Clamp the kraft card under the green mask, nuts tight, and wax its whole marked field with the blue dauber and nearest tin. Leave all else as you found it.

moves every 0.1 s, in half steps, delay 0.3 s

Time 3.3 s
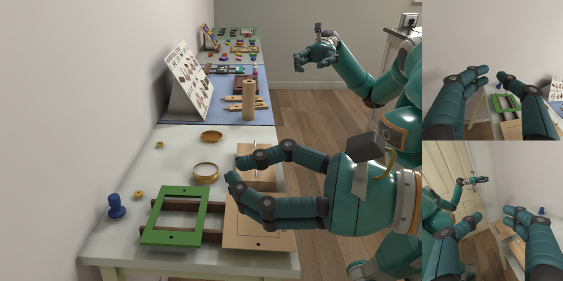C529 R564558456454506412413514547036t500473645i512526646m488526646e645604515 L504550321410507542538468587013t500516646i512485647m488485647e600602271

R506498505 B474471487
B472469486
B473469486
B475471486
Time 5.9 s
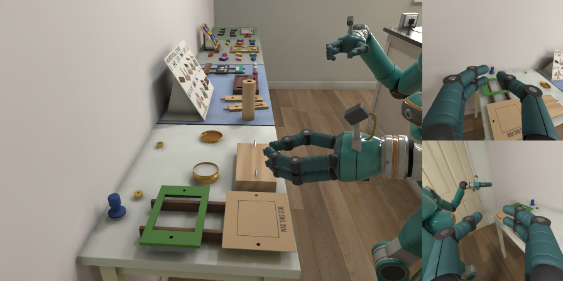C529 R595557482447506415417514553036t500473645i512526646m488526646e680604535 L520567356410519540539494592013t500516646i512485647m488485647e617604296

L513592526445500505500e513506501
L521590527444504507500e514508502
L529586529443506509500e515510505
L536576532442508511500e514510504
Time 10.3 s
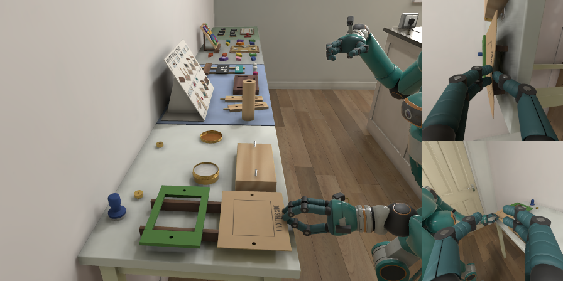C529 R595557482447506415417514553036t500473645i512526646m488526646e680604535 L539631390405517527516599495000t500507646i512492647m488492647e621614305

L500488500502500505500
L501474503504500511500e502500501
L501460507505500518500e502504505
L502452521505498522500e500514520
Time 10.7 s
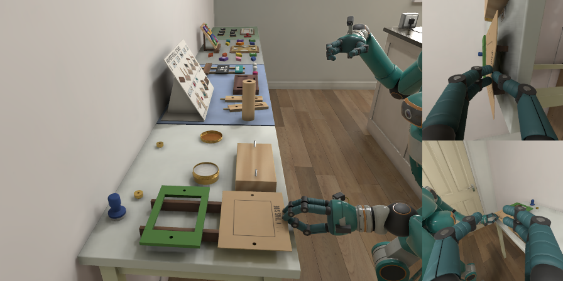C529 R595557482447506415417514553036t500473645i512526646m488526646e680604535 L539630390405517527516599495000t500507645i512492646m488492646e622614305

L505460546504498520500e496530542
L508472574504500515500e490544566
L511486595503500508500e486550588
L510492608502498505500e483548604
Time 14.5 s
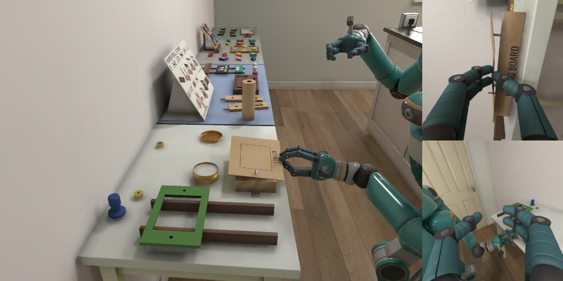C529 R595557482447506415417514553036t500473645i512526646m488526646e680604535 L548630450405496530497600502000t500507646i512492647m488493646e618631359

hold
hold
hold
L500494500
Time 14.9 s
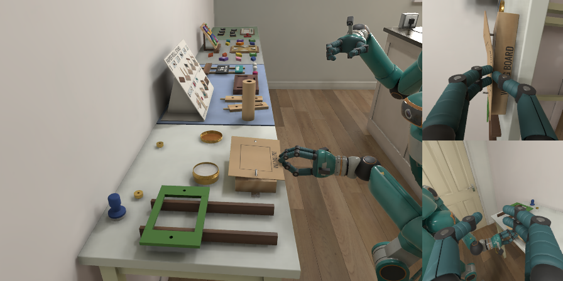C529 R595557482447506415417514553036t500473645i512526646m488526646e680604535 L548630450405505530505600501000t500507646i512492647m488493646e619631360

L499490502
hold
L499500502
L499506502
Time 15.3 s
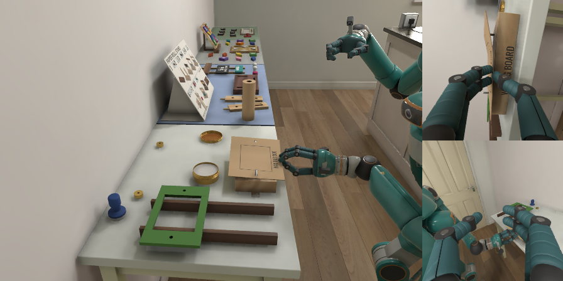C529 R595557482447506415417514553036t500473645i512526646m488526646e680604535 L548629450405504530505600501000t500507646i512492647m488493646e619631360

L499508502
L500506500
hold
hold
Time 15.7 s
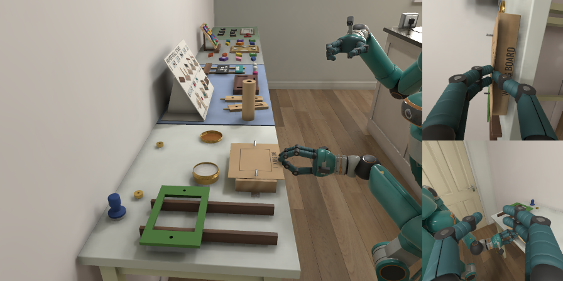C529 R595557482447506415417514553036t500473645i512526646m488526646e680604535 L548630451405504530505600501000t500507646i512493646m488493646e619631360

hold
R497504503504498502500 L500500500t500493497i500506498m500505498
R490508507510496502500 L500498500t500498499i500502499m500502499
R479514512517494506500 Lt500501500i500499500m500499500
R472520518524492509500 L503500499
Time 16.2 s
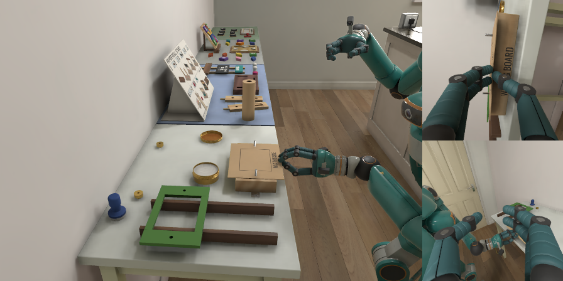C529 R595557482447506415416514553036t500473645i512526646m488526646e680604535 L548630450405504530505600501000t500507646i512493646m488493646e619631360

R466524522531488510500 L511500496t500501500i500498500m500499500
R463526523533488511500 L521498492i500500499
R461528522534488511500 L533496486499500497500t500506500i500495500m500495500
R463528523534488511500 L535490481496500494500t500514500i500487500m500487500
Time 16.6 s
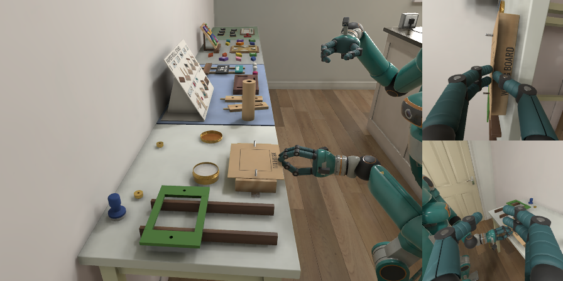C529 R590561485451516414413502550036t500473645i512526646m488526646e673600539 L549630450405504530505600501001t500509646i512491647m488491647e620632360

R463526523534488511500 L524474471493500486500t500514500i500487501m500487500e514504478
R463528523534488511500 L508460464490502478500e501500478
R463528523535488510500 L493456462487504470500e492498488
R463528523535488510500 L484460464486504467500i500498500e482496501
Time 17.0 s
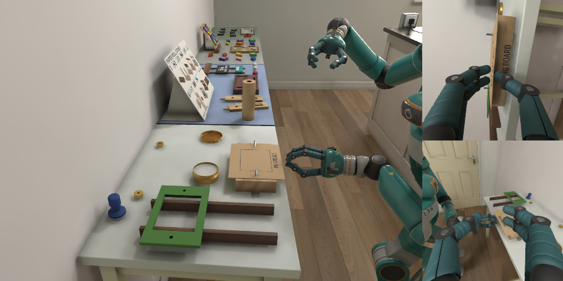C529 R582568490457534416410483539036t500473645i512526646m488526646e664593544 L555629447405508530509600499017t500518646i512484647m488483647e624633356

R463528523534488511500 L469466471485504467500
R461528522534488511500 L457476478485506467500
R461528522534488511500 L449482486485506467500
R464528521534486511500 L449486487485506467500
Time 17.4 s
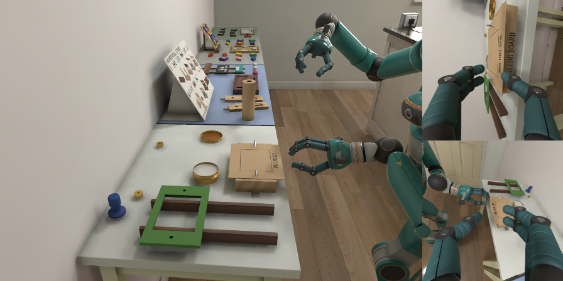C529 R574575495462551423408468524036t500473645i512526646m488526646e656587547 L553620439410532531530595489029t500524646i512478647m488477647e620632356

R463528523533484509500 L449486487485506467500
R461528522532482508500 L449486486485504467500
R461530522531480505500 L451488482485504467500
R461530522530478503500 L456492480485504467500
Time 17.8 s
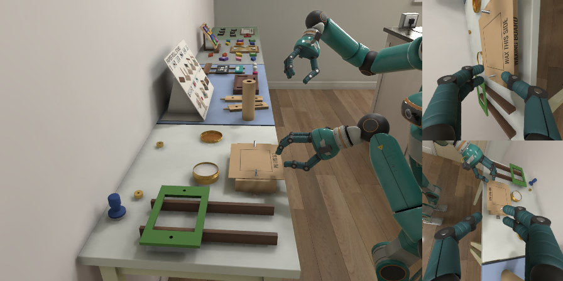C529 R566581500465567434410456504036t500473645i512526646m488526646e648581548 L543617436422556529551583477030t500524646i512477647m488477647e607627363

R461530522528476502500 L462494478485504467500e436460524
R461528522527474499500 L467494476485506467500
R461528522527474499500 L472496474485506467500e441456508
R461528522525472498500 L478500472485506467500e417438464
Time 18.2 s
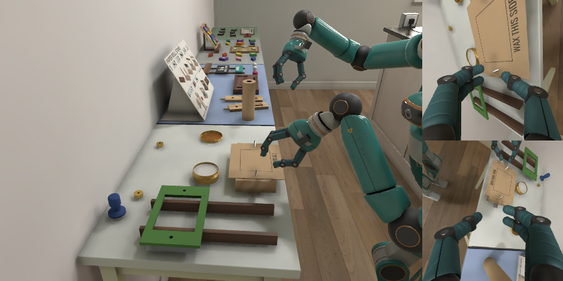C529 R558588505472579445413455480036t500473645i512526646m488526646e638577547 L533615431440576524569564467030t500524646i512477647m488477647e594620370

R464530521526472496500 L482504468485506467500e404422432
R462530520526472496500e451476482 L484506462485504467500e414420432
R462530520527472499500e457468484 L489508462485504467500e436426449
R463530523527474499500 L491508463485504467500e450432464
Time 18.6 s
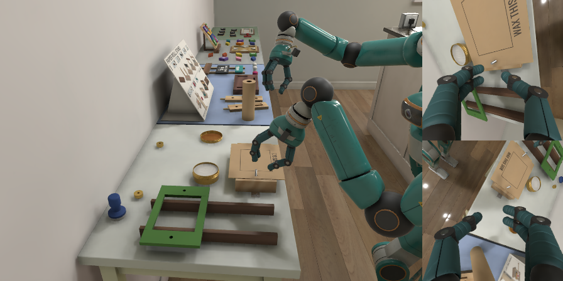C529 R550595510484589457419463454036t500473645i512526646m488526646e626573543 L528614426462591516580541457030t500524646i512477647m488477647e577607365

R462528520525474498500 L492506465486504467500e461438475
R463530518526472496500 L492506470487504470500e470448484
R462530520526472496500 L493504477490504478500e478462490
R464530521525472498500 L496502485495502487500e487478494
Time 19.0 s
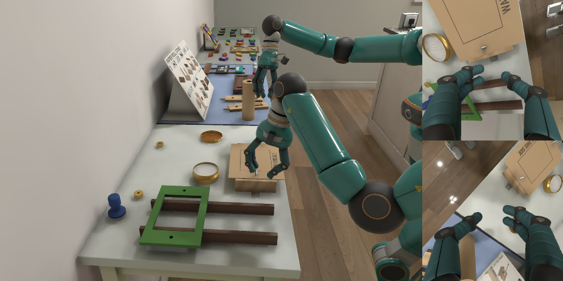C529 R542601514493596472431475432036t500473645i512526646m488526646e616568539 L526616417485599506586515452030t500524646i512477647m488477647e566592356

R467530520524474500500 Le495490498
R468524516522478499500
R477518512516484499500 L500500500500500500500
R486512507509490500500 L500502500
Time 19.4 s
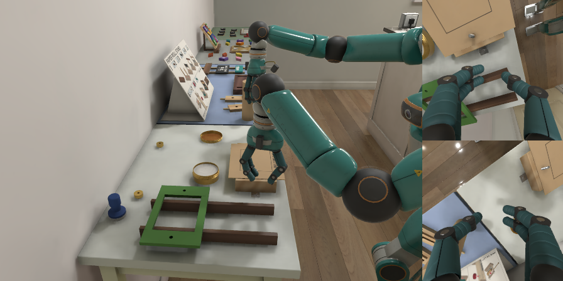C529 R534608519499599489447490416036t500473645i512526646m488526646e607565533 L525616413500600500587500450030t500524646i512477647m488477647e563586354

R494506504504494500500
hold
hold
hold
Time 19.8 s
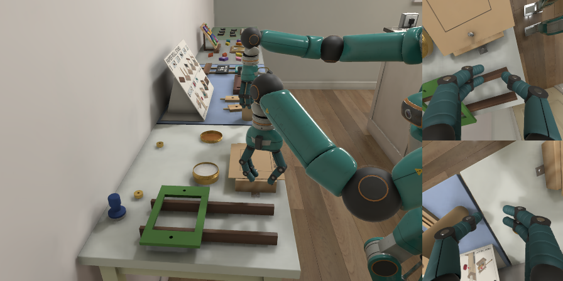C529 R530612522500600499456500410036t500473645i512526646m488526646e604564529 L525616413500600500587500450030t500524646i512477647m488477647e563586354

B502499503
B509494510
B518487521
B528481532
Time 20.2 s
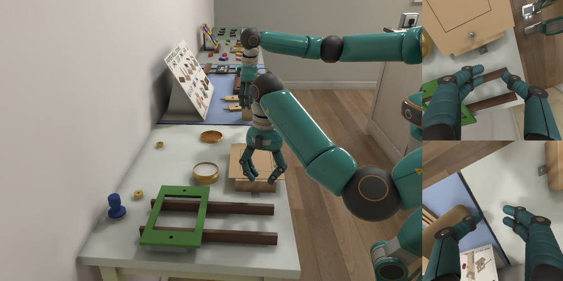C529 R530612522500600500457500410036t500473645i512526646m488526646e603565529 L525616413500600500587500450030t500524646i512477647m488477647e563586354

B536476542
B543472549
R498500499 B547470554
B550468557
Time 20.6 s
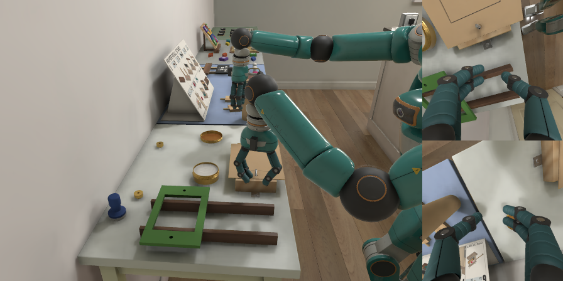C529 R515612520500600500464500407036t500473645i512526646m488526646e584565533 L519616411500600500590500456030t500524646i512477647m488477647e559586355

B550468558
B548469556
B544472551
B538475545
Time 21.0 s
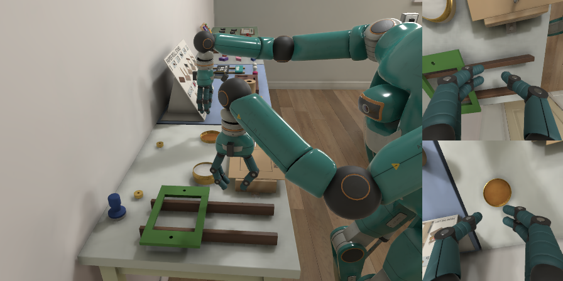C529 R482612511500600500479500402036t500473645i512526646m488526646e547564536 L503616404500600500596500472030t500524646i512477647m488477647e552586356

B531480536
B522485527
B513491515
hold
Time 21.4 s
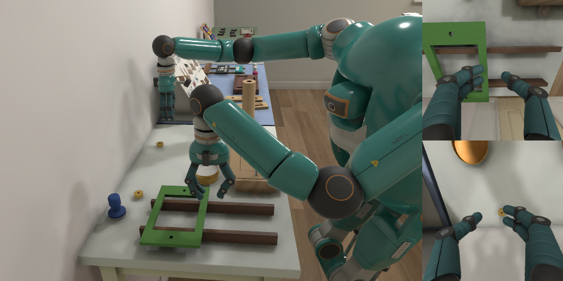C529 R453612499501600500494500400036t500473645i512526646m488526646e516564533 L490616396500600500599500486030t500524646i512477647m488477647e546586356

hold
hold
hold
hold
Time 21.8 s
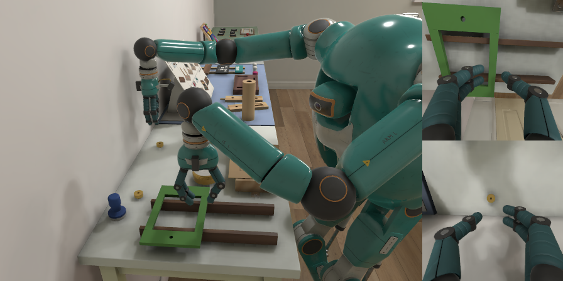C529 R446612495501600500498500400036t500473645i512526646m488526646e510564532 L486616394500600500599500490030t500524646i512477647m488477647e545586356

hold
hold
hold
hold
